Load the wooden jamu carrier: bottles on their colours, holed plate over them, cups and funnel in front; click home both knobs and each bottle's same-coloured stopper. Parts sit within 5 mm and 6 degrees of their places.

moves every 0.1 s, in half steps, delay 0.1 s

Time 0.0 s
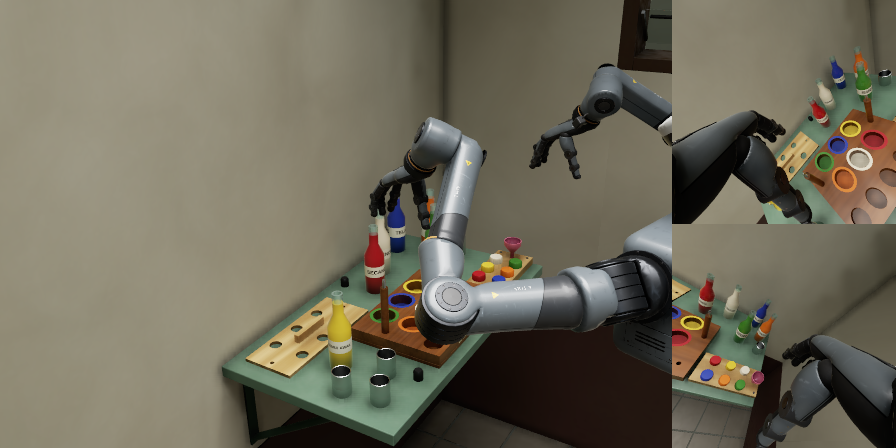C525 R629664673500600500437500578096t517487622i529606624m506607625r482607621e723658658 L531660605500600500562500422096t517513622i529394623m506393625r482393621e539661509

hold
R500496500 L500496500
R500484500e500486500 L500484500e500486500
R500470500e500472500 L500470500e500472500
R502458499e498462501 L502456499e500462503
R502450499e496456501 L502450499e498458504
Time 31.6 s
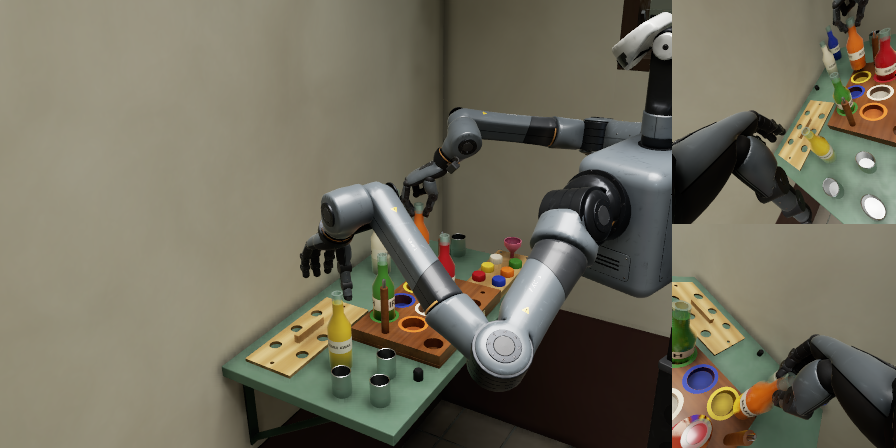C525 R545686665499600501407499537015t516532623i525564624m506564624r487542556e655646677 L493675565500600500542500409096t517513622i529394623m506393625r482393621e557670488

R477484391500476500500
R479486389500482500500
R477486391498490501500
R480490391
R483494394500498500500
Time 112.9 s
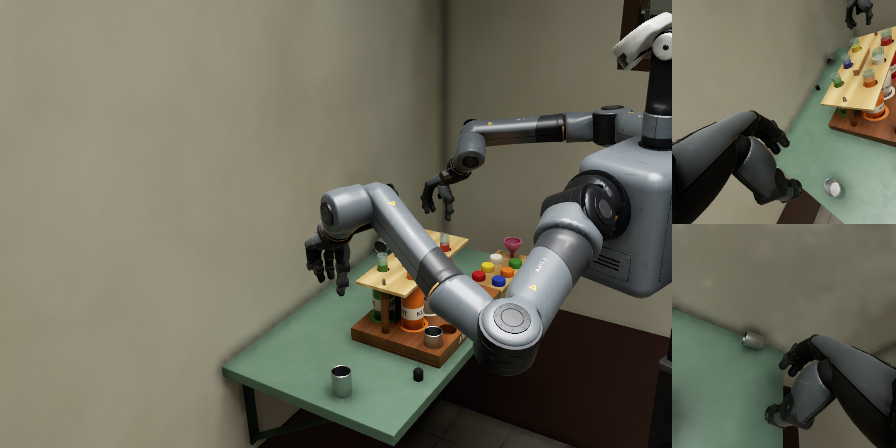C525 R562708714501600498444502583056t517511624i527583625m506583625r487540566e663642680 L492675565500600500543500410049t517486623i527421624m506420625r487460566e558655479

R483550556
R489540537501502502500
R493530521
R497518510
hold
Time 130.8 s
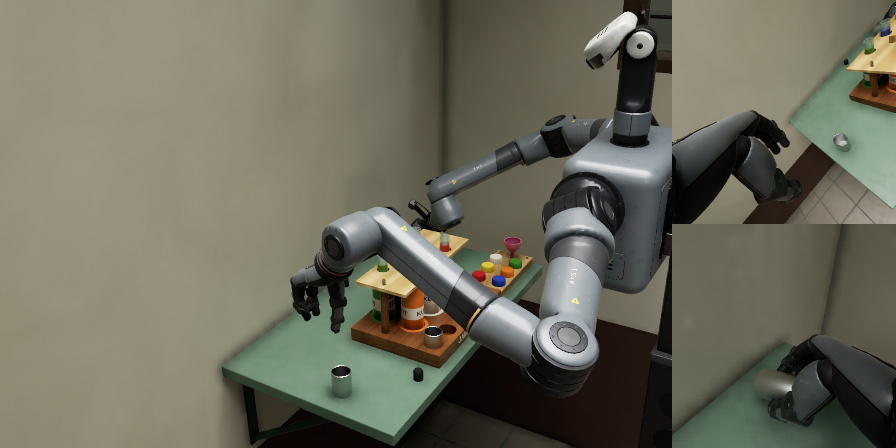C525 R541736722441580511524504597036t517519623i526573624m506571624r487540563e638650692 L488675531500600500565500424049t517486623i527421624m506420625r487460566e573656466

R500474500r500500497
R500472500
R500474500r500501497
R500482500
hold
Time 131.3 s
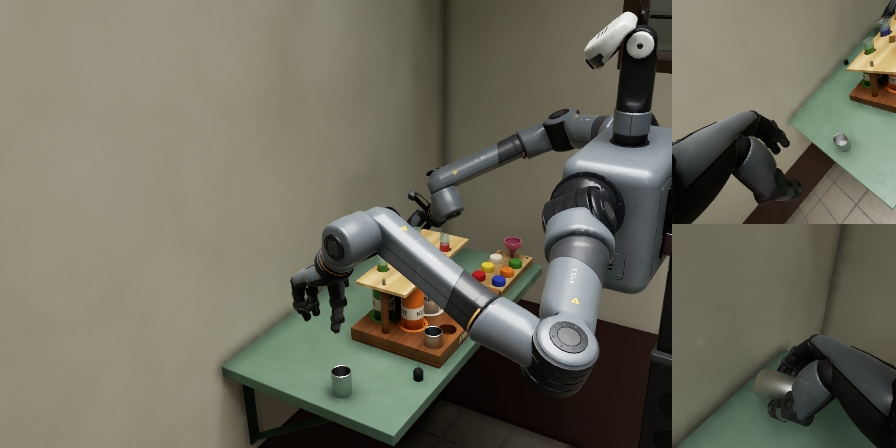C525 R541729722441580511524504597036t517519624i526572624m506571624r487541558e639646693 L488675531500600500565500424049t517486623i527421624m506420625r487460566e573656466

R500498500r500501499
R500498500
hold
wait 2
R503496507
R506492515501498497500
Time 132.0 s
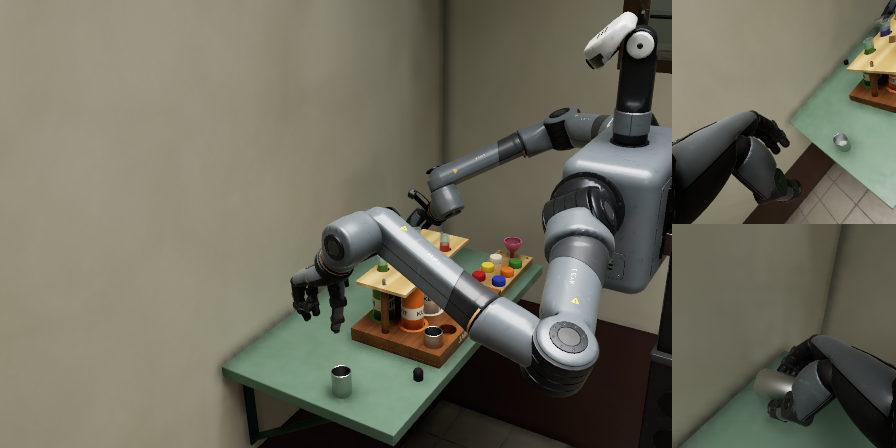C525 R541728723441580511524504597036t517519624i526572624m506571624r487542557e640646693 L488675531500600500565500424049t517486623i527421624m506420625r487460566e573656466

R506490513505492491500
R503494507511486485500
R501494506513482479500
R501494506514480477500
R501494506515478474500
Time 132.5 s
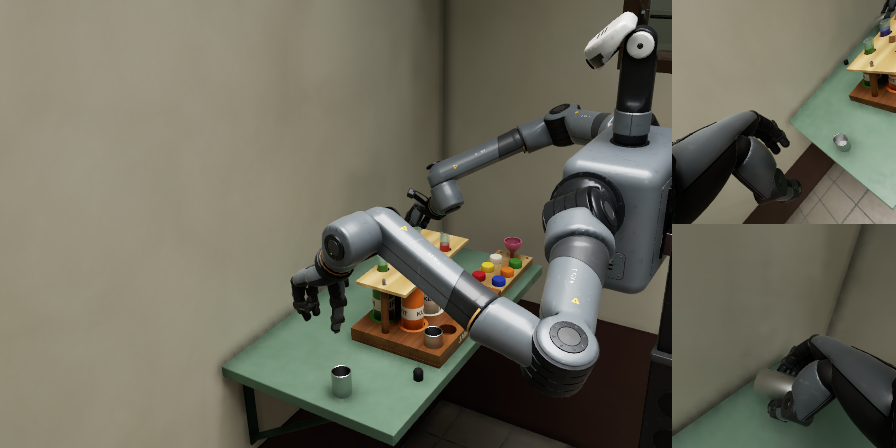C525 R542727726452587512511493599036t517519624i526572624m506571624r487542557e639643694 L488675531500600500565500424049t517486623i527421624m506420625r487460566e573656466

R500494504517478473500
R500496504517478473500
R498496505515476474500
R500498504515476474500
R500496504518478475500
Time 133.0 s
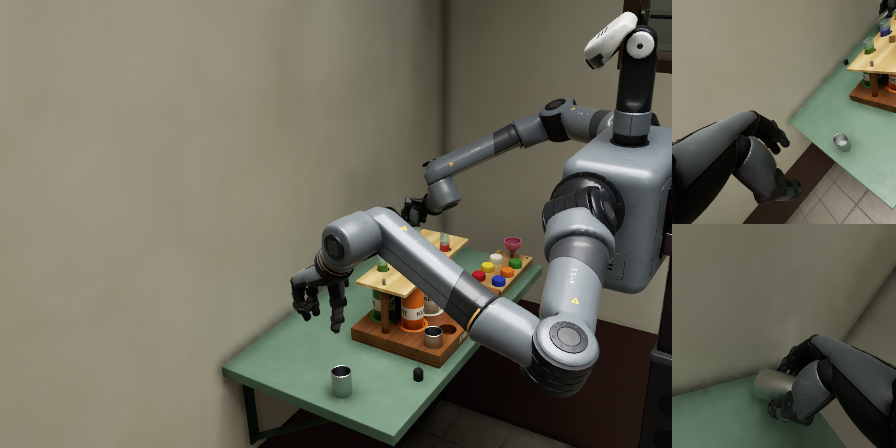C525 R543726727471594517486478597036t517519624i526572624m506571624r487542557e636639693 L488675531500600500565500424049t517486623i527421624m506420625r487460566e573656466

R500496504517478473500
R500496504515478474500
R499498503515478474500
R501500502515478474500
R499498503518478475500
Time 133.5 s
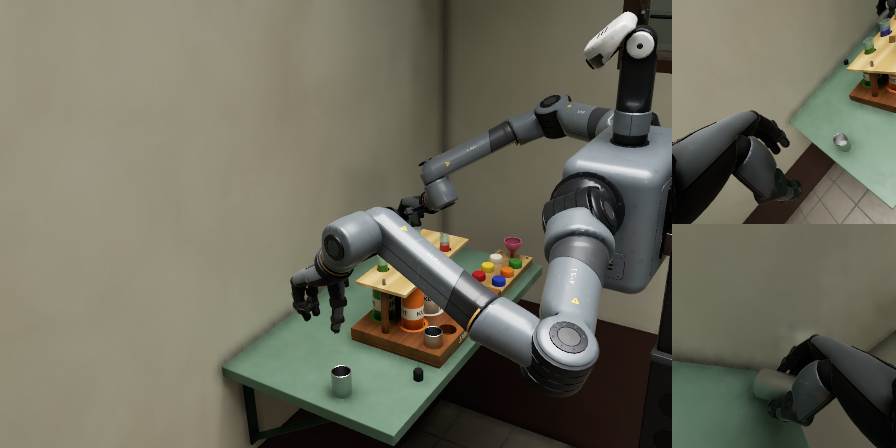C525 R543726728488596526462471588036t517519624i526572624m506571624r487542557e633637693 L488675531500600500565500424049t517486623i527421624m506420625r487460566e573656466

R502500504518478475500
R500500504515476474500
R502502504515476474500
R499502503515478474500
R498502501517478473500
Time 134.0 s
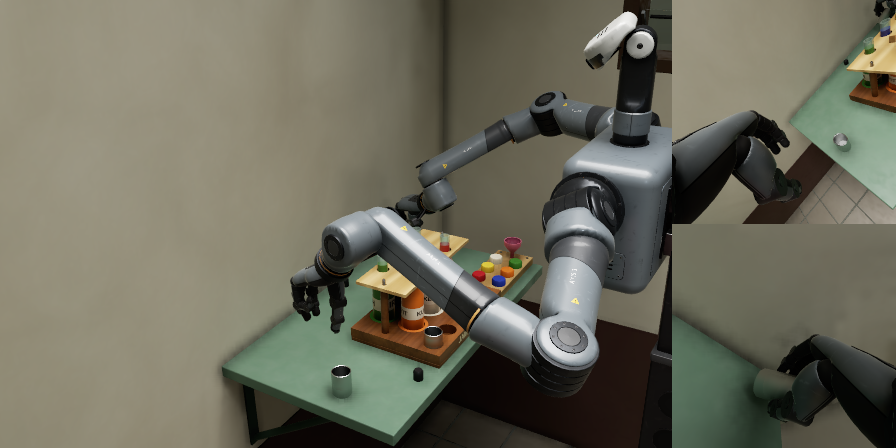C525 R544726730504592540438471573036t517519624i526572624m506571624r487542557e630635692 L488675531500600500565500424049t517486623i527421624m506420625r487460566e573656466

R501502502517478473500
R502502504515478474500
R502502504515478474500
R502502504516478476500
R502502504518476475500
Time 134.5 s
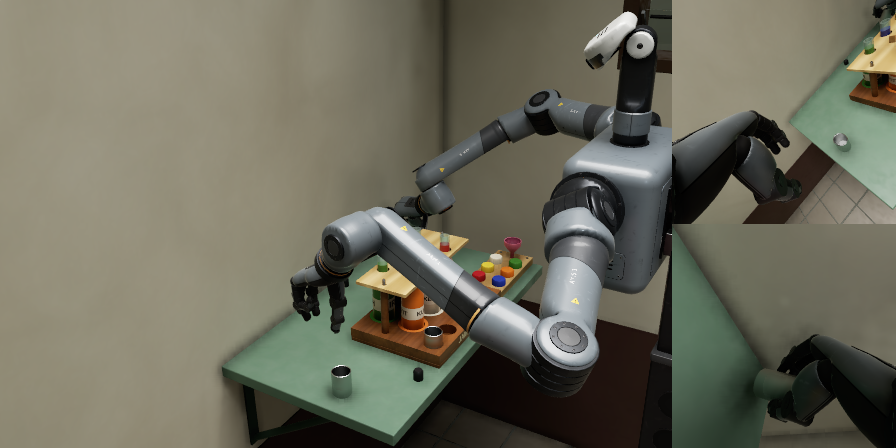C525 R545726731515582555418480554036t517519624i526572624m506571624r487542557e626633690 L488675531500600500565500424049t517486623i527421624m506420625r487460566e573656466

R503504503517476473500
R503504501515478474500
R502504504514480477500
R502504506515482478500
R503506503511484480500
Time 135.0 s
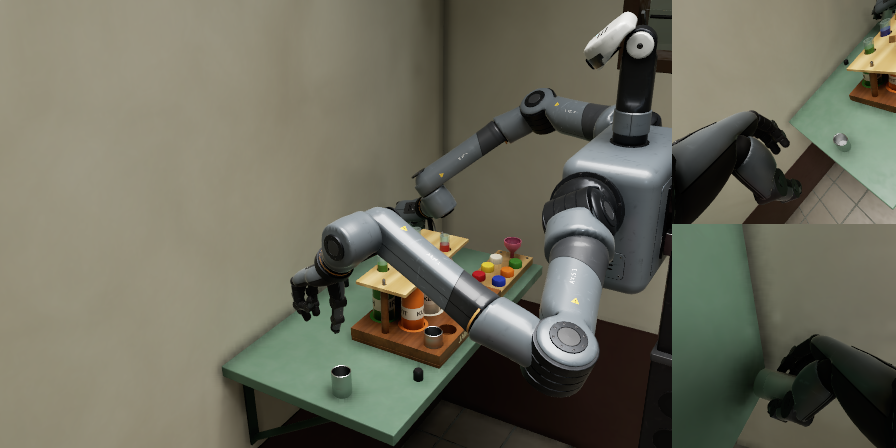C525 R545727733520569570406494533036t517519624i526572624m506571624r487542557e623632689 L488675531500600500565500424049t517486623i527421624m506420625r487460566e573656466

R503508501509488485500
R501508502505492491500
R501508502502496495500
hold
R502504499
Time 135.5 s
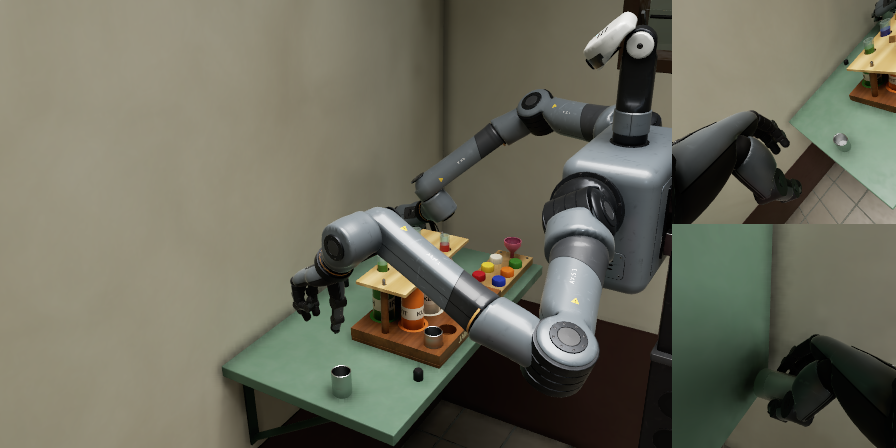C525 R546729734520563575403502525036t517519624i526572624m506571624r487542557e621632688 L488675531500600500565500424049t517486623i527421624m506420625r487460566e573656466

hold
hold
hold
R499502498503500501500
R499506498506500504500
R501510497506500504500
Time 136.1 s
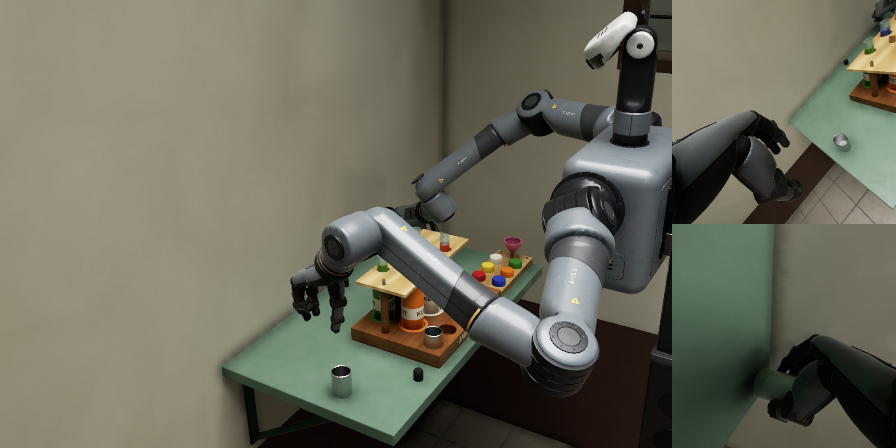C525 R546729734520562576403501525036t517519624i526572624m506571624r487542557e621633687 L488675531500600500565500424049t517486623i527421624m506420625r487460566e573656466

R501510497506500504500
R500510500
R500512500503500501500
R500510500
R500508500
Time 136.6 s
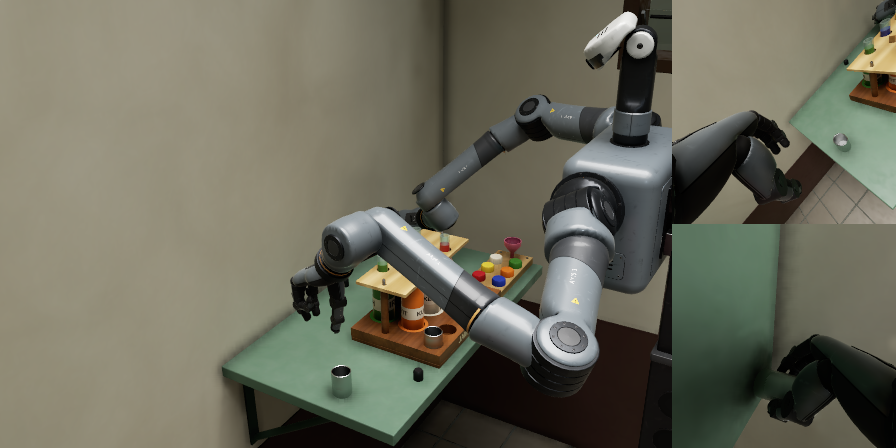C525 R546732733519560578403498525036t517519624i526572624m506571624r487542557e620636687 L488675531500600500565500424049t517486623i527421624m506420625r487460566e573656466

hold
hold
hold
R500502500t500505500i500497500m500498500
Rt500499500i500499500m500499500
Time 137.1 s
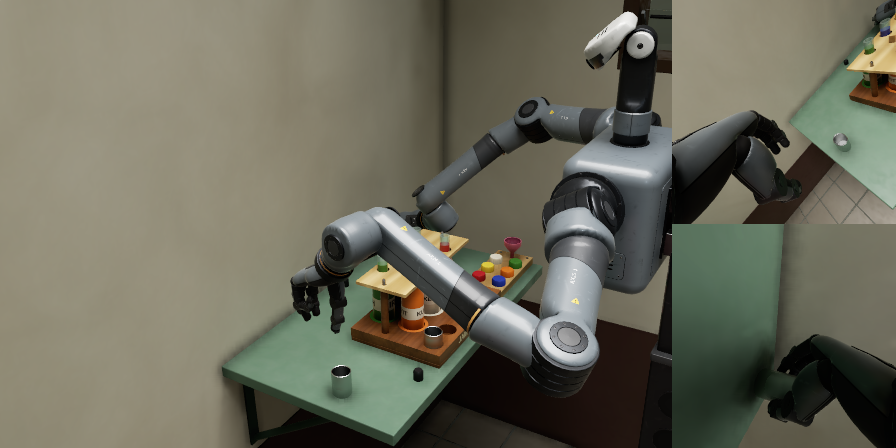C525 R546733733519559578403497525036t517519624i526572624m506571624r487542557e620637686 L488675531500600500565500424049t517486623i527421624m506420625r487460566e573656466

Ri500501500m500501500
Rt501499500i500502500m500502500
Rt501498500i500503500m500503500
Rt500497500i500503500m500503500
Rt500492500i501508500m500509500r500499504
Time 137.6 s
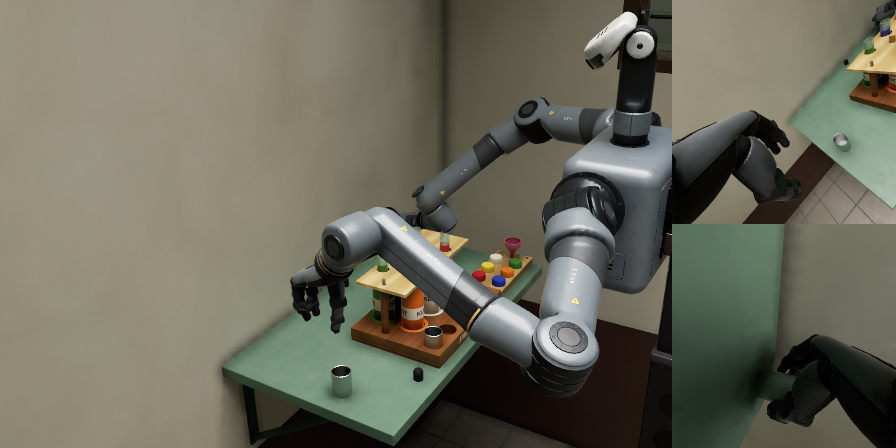C525 R546733733519559578403497525041t517516624i526574625m506574625r487542557e620637686 L488675531500600500565500424049t517486623i527421624m506420625r487460566e573656466

Rt500494500i501508500m500509500r500498506
Rr500498506
Ri500503500r500499506
Rm500501500r500500504
hold
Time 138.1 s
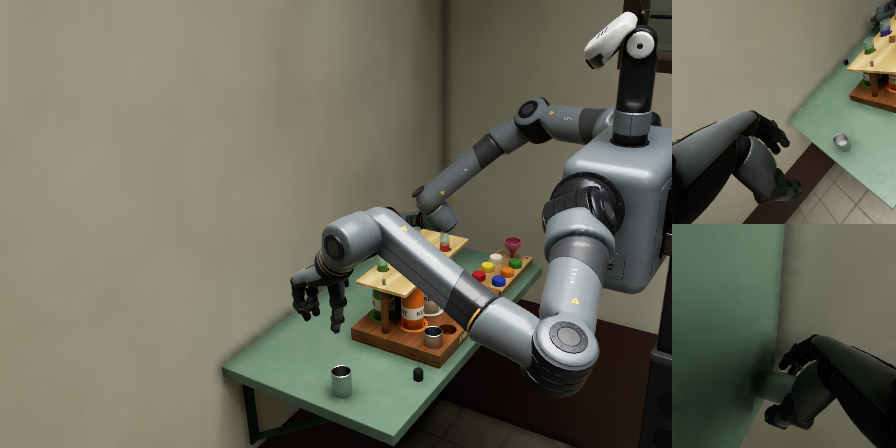C525 R546733733519559578403497525057t517510624i527583625m506583625r487540564e620637686 L488675531500600500565500424049t517486623i527421624m506420625r487460566e573656466

hold
Rr500500501
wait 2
R502488499
R502478499498500501500
R501474502491504504500
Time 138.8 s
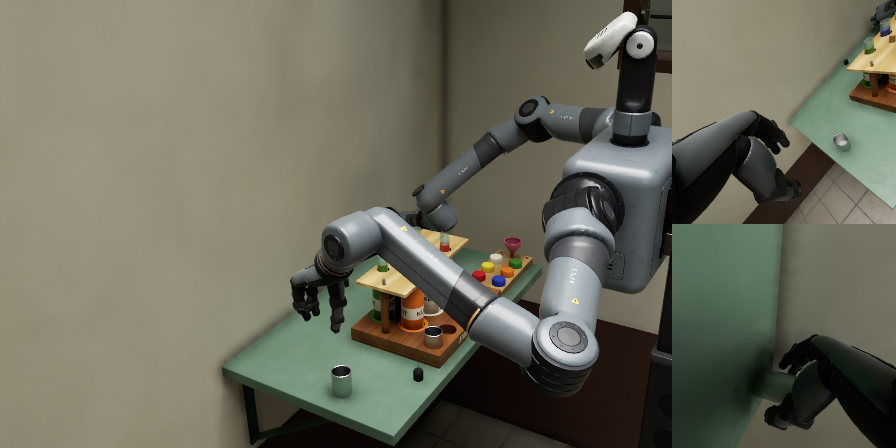C525 R546732733519559578403497525057t517509624i527583625m506583625r487540567e620636686 L487675531500600500565500424049t517486623i527421624m506420625r487460566e573656466

R501478502482508508500
R500480504477512512500
R502484504471514514500
R501486502470516515500
R502484504470516515500
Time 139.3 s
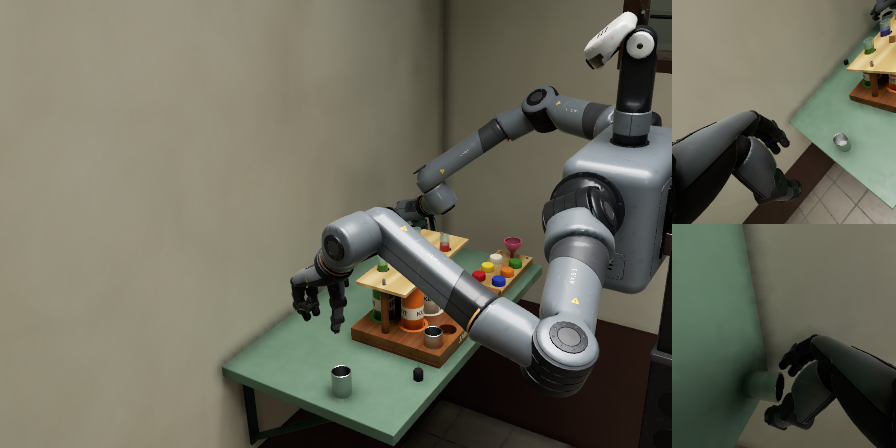C525 R546727733519575563406494535058t517509624i527583625m506584625r487540567e625631689 L488675531500600500565500424049t517486623i527421624m506420625r487460566e573656466

R502486504470516515500
R502488504468516516500
R503488503468516516500
R504488505470516515500
R506492504470514515500
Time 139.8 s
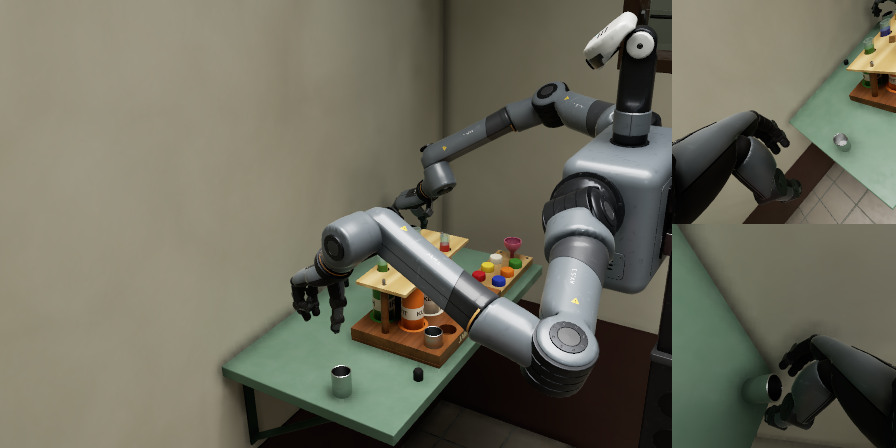C525 R546724733515592536414494551058t517509624i527583625m506584625r487540567e631629692 L488675531500600500565500424049t517486623i527421624m506420625r487460566e573656466

R506496504470514515500
R504496505470514515500
R502494506470514515500
R502492506473514514500
R501490506479512511500
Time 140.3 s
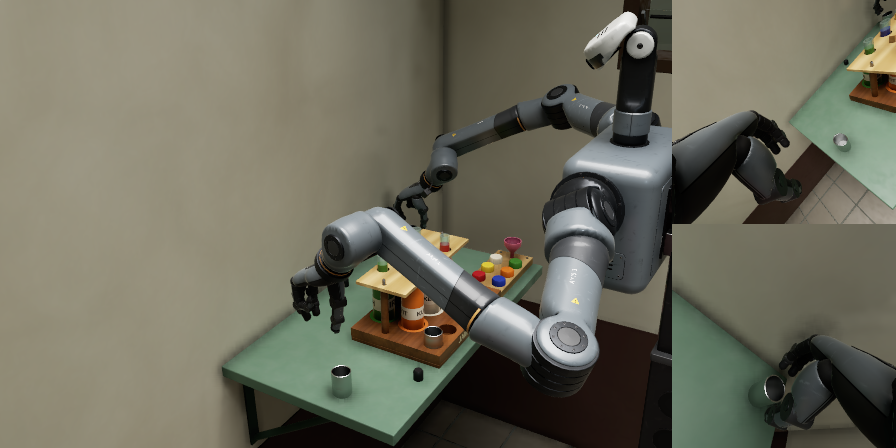C525 R547722734504600508422498563058t517509624i527583625m506584625r487540567e638632694 L488675531500600500565500424049t517486623i527421624m506420625r487460566e573656466

R498492505486506508500
R500496504493504503500
R499498503
R500502500
R500504500
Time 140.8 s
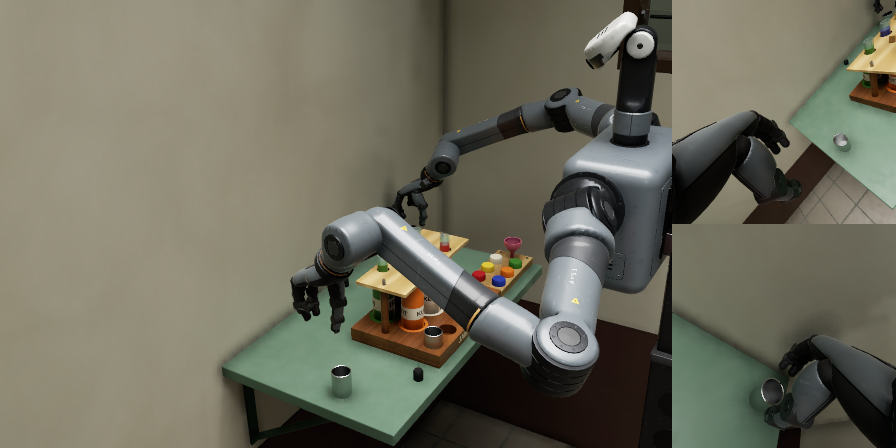C525 R546721734500600499426501567058t517509624i527583625m506584625r487540567e640634695 L488675531500600500565500424049t517486623i527421624m506420625r487460566e573656466

hold
hold
hold
R500508500t500502500i500499500m500499500
R500520500t500506500i500497500m500497499r500500499
R500532500t500501500i500499500m500499500r500501500
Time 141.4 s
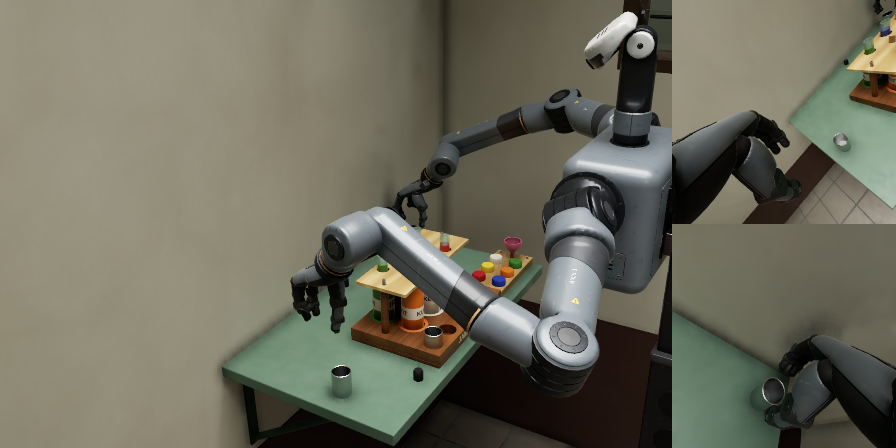C525 R546723734500600499426501567056t517510624i527583625m506583625r487540567e640635695 L488675531500600500565500424049t517486623i527421624m506420625r487460566e573656466

R498538501t500505500i500497500m500497500r500500499
R498534501t500499500i500499500m500500501r500500501
R500522500i500499500
R500508500i500501500m500501500
hold
